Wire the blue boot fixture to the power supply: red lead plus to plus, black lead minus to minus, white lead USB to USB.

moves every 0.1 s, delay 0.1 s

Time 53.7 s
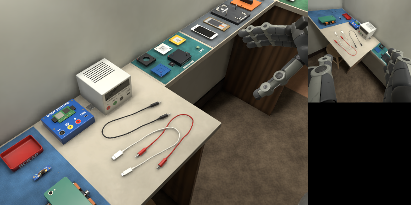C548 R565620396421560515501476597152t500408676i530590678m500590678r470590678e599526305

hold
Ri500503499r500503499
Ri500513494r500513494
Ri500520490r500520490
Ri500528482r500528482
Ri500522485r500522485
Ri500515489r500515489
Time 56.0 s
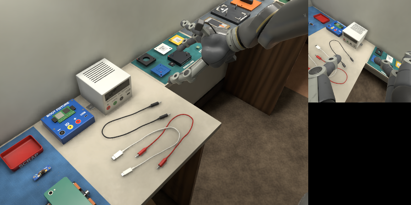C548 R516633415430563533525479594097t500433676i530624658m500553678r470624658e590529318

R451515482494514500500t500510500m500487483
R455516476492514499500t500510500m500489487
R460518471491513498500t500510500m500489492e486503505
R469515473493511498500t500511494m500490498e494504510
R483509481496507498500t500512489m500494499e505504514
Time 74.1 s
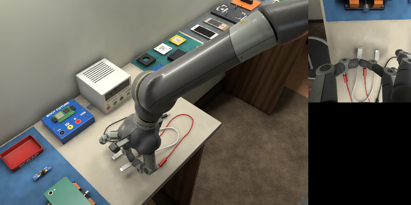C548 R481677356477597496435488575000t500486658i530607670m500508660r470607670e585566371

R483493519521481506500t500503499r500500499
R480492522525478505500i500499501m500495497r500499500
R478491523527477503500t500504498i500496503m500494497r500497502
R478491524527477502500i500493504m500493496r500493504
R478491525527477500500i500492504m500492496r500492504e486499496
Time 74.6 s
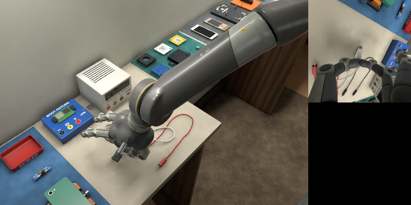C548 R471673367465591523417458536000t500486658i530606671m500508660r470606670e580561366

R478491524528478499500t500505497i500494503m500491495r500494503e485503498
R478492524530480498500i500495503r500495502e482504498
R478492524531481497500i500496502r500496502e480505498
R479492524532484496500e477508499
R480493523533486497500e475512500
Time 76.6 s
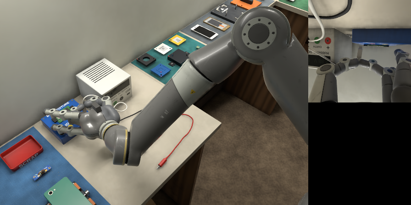C548 R440666401443528577420499440000t500486658i530605671m500508661r470606671e549579366

R501501500500499500500
R502502500500497501500
R502503499500496501500
R502503499499497500500
R502503500499498500500r500501499
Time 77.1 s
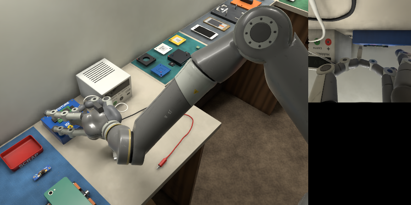C548 R441667400440527575422499438000t500486658i530606670m500508661r470606671e551579367

R501502501i500501500
R500502501
R500502500i500498501m500494497r500498501
R500503500t500504498i500495503m500493496r500495502e501505504
R500504500i500492504m500492496r500493504
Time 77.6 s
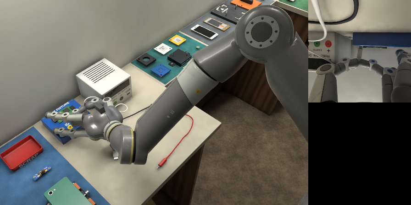C548 R441668400439528574423498437000t500486658i530607670m500508661r470607670e551579367

R500503500499498500500t500505497i500493504m500491495r500492504
R500502498499496499500i500493504r500494503
R500502497498496499500i500495503r500495502
R499502497498496499500i500496502r500497502
Rr500498501
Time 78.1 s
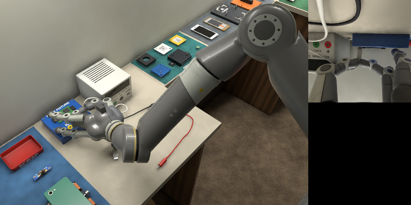C548 R441668400436529571425498434000t500486658i530597675m500508661r470597675e553579368

hold
R500502500499499499500
hold
hold
hold
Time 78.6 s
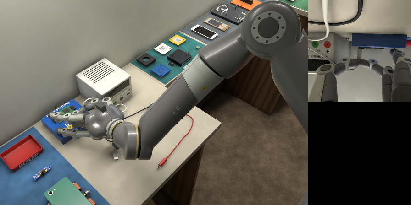C548 R441668399435531569427498432000t500486658i530595676m500508661r470595676e554577368

R500503499499500501500
R499504499499499502500
R499505499
R499507499498499501500
R499508499498502501500
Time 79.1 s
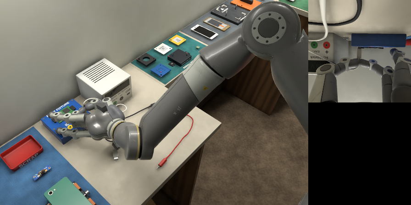C548 R441668399434530569428497431000t500486658i530595676m500508661r470595676e555578369

R499508499498504500500
R498508498497502500500
R499509498496499499500
hold
hold
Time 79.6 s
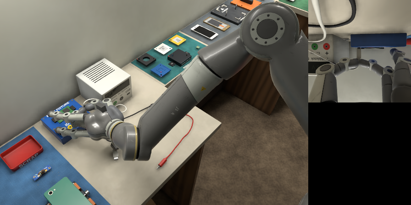C548 R441669399435531569426494433000t500486658i530595676m500508661r470595676e554578368

hold
hold
hold
R499509498499501500500t500508496i500502499m500488493r500502499
R499509498499502500500t500513492i500505497m500479485r500505498
R499510497498500500500t500520487m500470476
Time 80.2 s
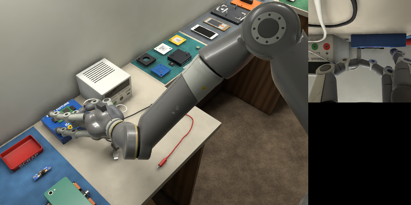C548 R441669399435531569426495433000t500486658i530595676m500508661r470595676e554578368

R499511497498497501500t500520486i500501499m500469475r500501500
R498512497i500498501r500497501e503509506
R497512497498499500500t500521486i500497502e500509505
R498511497498501500500i500497502r500497501
R497512497498502500500
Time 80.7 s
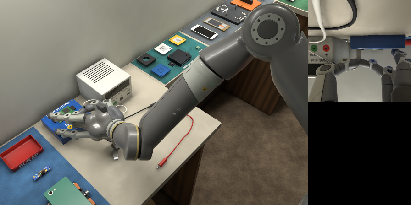C548 R441670399434531568427494432000t500486658i530597675m500508661r470596675e555579369

hold
hold
R498509498
R499506499498500499500
R500503499
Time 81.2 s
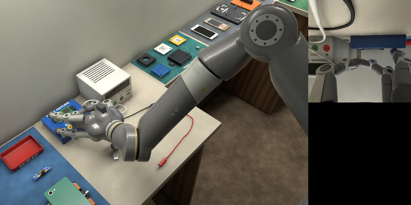C548 R441670399435531570425494434000t500486658i530595676m500508661r470596676e554579369

R500500500
Rt500515490i500507496m500477482r500507497
Rt500504496i500518490m500494493r500520489
Rt500496499i500524485m500507498r500518489
Rt500494500i500519487m500509499r500518488
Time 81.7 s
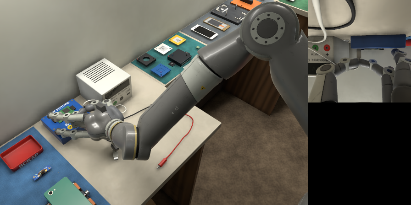C548 R441670399436533569425494434000t500486659i530602673m500508661r470603673e554578368

Rt500494500i500514489m500510500r500513489
Rt500494500m500506501r500511492
Ri500505496m500501500
hold
Rt500497501
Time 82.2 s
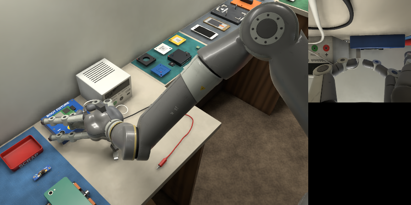C548 R440670399436533569425494434013t500481657i530624658m500517660r470624658e554578368

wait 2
R503499499t500493501m500505500
R506498496t500492501
R509496493498501501500t500492501
R512495491494502503500t500494501e510493501
R513495488488504506500t500498500e516492503
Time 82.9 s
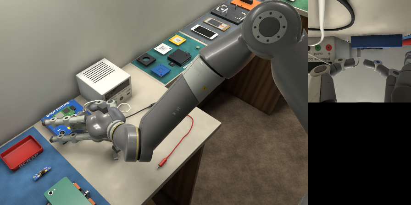C548 R443669397436533569425492434023t500474658i530625657m500521660r470624657e555576368

R515496488482507508500t500502500e519491503
R515497489476511510500t500504500e520491503
R514499491472513512500e522492504
R514500492471515512500e522494505
R514500493472517512500e521495505
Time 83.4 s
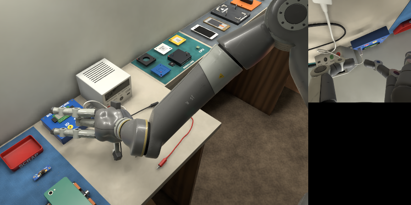C548 R450667392439546565420463452023t500474658i530625657m500521660r470624657e565572370

R515500492472518512500e519495503
R515500492473519511500e519496503
R515500492474520511500e517497503
R514501492475522511500e515497502
R515500492476523510500e513497501
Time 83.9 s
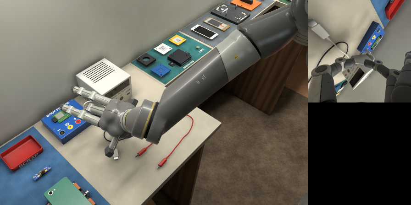C548 R459668386448566554429432515022t500476658i530625657m500521660r470624657e576570372

R515500492476524510500e513496500
R515500492477525510500e512496500
R515501492478525509500e510496499
R514501491479526509500e509494497
R515500492480527508500e508494497
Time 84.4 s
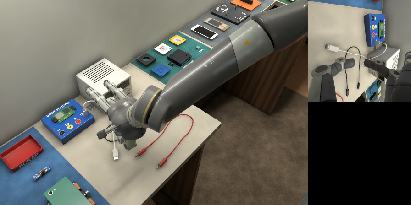C548 R468668382456579544463440571022t500476658i530625657m500521660r470624657e583568372

R515500492481528508500e508493496
R515501492481528507500e507492495
R515501491482529507500e506491494
R515500492483530506500e505490493
R516501492483530505500e504489492
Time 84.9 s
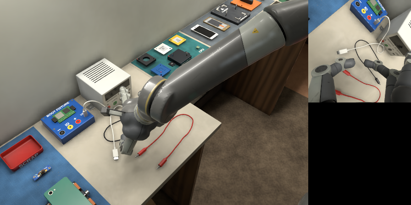C548 R476669377464587535518470594022t500476658i530625657m500521660r470624657e587563369

R515501491484530505500e504489491
R515501491485531504500e503489491
R515501492485531503500
R515500492485532503500
R515501492486532502500
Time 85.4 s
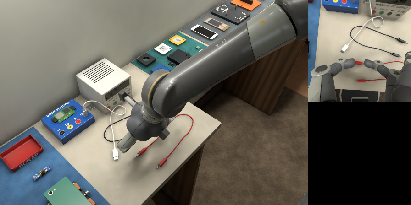C548 R485669372474593525570501571022t500476658i530625657m500521660r470624657e589557364

R515501492486532500500
R515500492487532499500e499492491
R515501492488533498500
R515501492488533498500
R514501492489532497500
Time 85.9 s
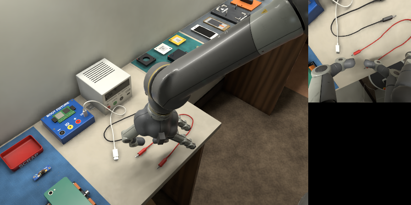C548 R494670367485598514598513513022t500476658i530625657m500521660r470624657e589551357

R515501493489532495500
R514502493490532494500
R513503493491530493500e495502502
R510504494493524494500e498508510
R508506497495518495500e500510513
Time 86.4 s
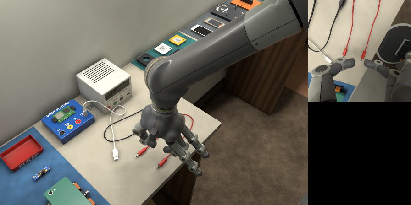C548 R502671362498600500588502452022t500476658i530625657m500521660r470624657e586548354

R505507498497510497500e500510512
R502505498499504498500e501508509
R501503499
R500501500
R500500500500500500500
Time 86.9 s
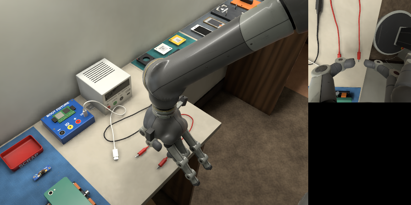C548 R504674361503600495577495437022t500476658i530625657m500521660r470624657e586552359

hold
hold
R500505500
R500511500
R500518500
R501522500
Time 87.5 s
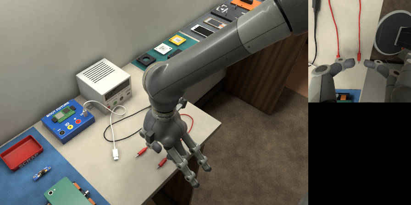C548 R504676361503600495577495437022t500476658i530625657m500521660r470624657e585553360

R501521500
R501516500
R501510499
R500505499
hold
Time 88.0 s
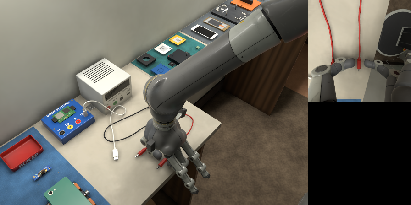C548 R505686361503600495577495437022t500476658i530625657m500521660r470624657e582557363

R500501500
Rt500503500m500496500
Rm500495500
Rt500503500
Rt500503500m500495500
Rt500503500m500495500
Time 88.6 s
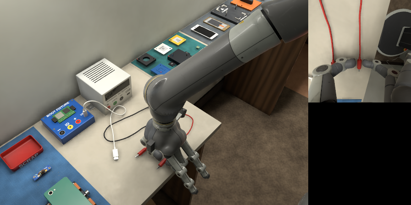C548 R504686361502600495577495437015t500479657i530625657m500517660r470624657e582557363

Rt500503500
Rt500504500m500495500
Rm500495500
Rt500504500m500495500
Rt500500499i500499501m500498499r500499501
Rt500501499i500495504m500496497r500495504
Ri500493506r500493506
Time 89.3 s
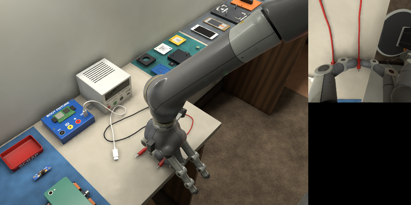C548 R505686361503600495577495437005t500482658i530625657m500511661r470624657e582557363

Rt500503499i500493506m500495497r500492506
Ri500492506m500495498r500493506
Ri500492506r500492505
Rr500493505
Rt500503499i500494504r500494504
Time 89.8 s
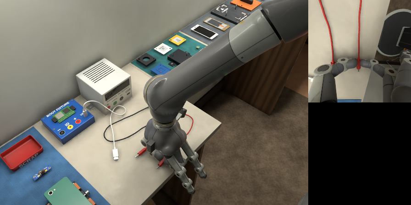C548 R505686361503600495577495437005t500482657i530614665m500511660r470615665e582557363

Ri500497502r500498502
R500500500i500501499r500502499
R500498500i500504497r500505497
R500495500i500505496r500505496
R500491500t500503499i500505497r500504497
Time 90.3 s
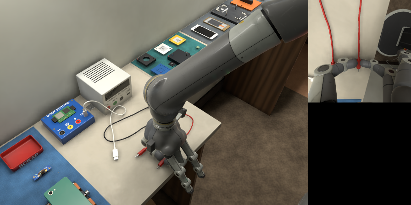C548 R505686361503600495577495437004t500483657i530611667m500510660r470612667e582557363

R500486500t500504499m500495498
R500483500i500501499m500494497e507494495
R500486500t500505498m500493496
R500490500m500492496r500499501
Rt500506497i500498501m500491495r500498501
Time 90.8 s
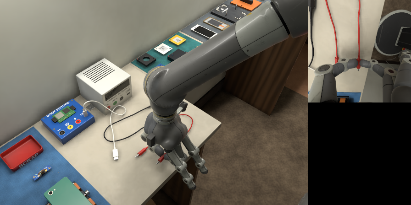C548 R505679361502600495577495437003t500484658i530615665m500510660r470615664e585554361

hold
R500500500t500507497i500497502m500489494r500497502
hold
Rt500507496i500498502m500488493r500498502
hold
Rt500508495i500497502m500486492r500497502
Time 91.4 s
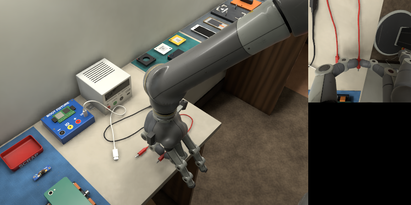C548 R505677361503600495577495437002t500484658i530612666m500510660r470612667e585554360

hold
R499500501501501501500t500509495i500496502m500485491
R498499502502504502500i500495503m500484490r500496502
R496498505503508505500i500493504r500494503
R493497509505515508500t500508495i500493504m500486492r500492504
R490496512506521511500t500507496i500492504m500488493r500492505
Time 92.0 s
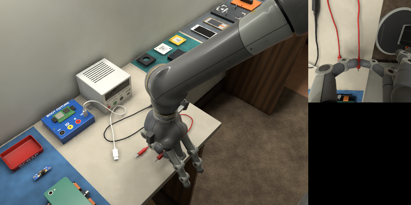C548 R503677362499600498573500432002t500484658i530606670m500510660r470606670e586552358

R487495514506525513500i500493504m500489493r500493504
R486494516505529514500t500506496i500494503m500490494r500494503
R484494518503530513500t500506497
R483494518500531511500m500491495r500497501
R482494519496531509500t500505497i500498501
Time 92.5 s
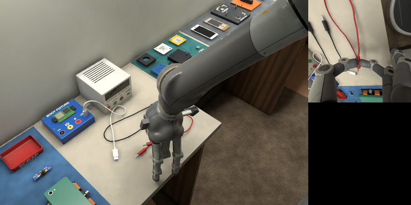C548 R496674371479597513530519406002t500484658i530596675m500510660r470596676e584543346

R482494520493530507500e491504504
R482494520489530504500e496512517
R483494520485529502500e502522531
R483494519481526500500m500492495e506532542
R484495519479524499500e506541546
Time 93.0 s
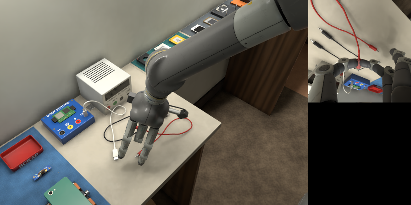C548 R486671381476597510471503404002t500484658i530594676m500510660r470595676e580547352

R484496519479522497500e503547545
R484496518481519496500e498547539
R485497517486514497500e493540529
R487499514491508498500e491530518
R491499509495504499500e493520511
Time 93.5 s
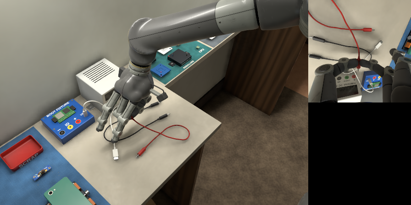C548 R477669391481597484437475427002t500484658i530594676m500510660r470595676e580570373

R494499505e496512506
R498500502
hold
hold
hold
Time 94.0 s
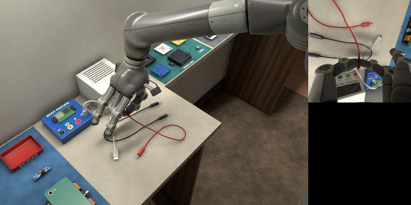C548 R475669393481596480434472430002t500484658i530594676m500510660r470595676e578576376

hold
R498501503
R495502507e496512506
R492505513e494521510
R490507518e490526511
R488509517500501499500e490527509
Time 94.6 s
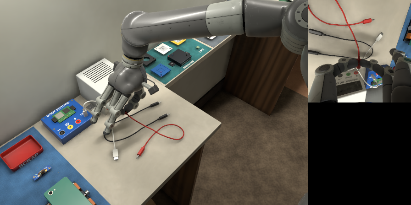C548 R473670397481596480434472430002t500484658i530594676m500510660r470595676e577581378

R489511514e489527508
R491513508500500500500e492524507
R493514504e495516504
R495512499e496509502
R495509497
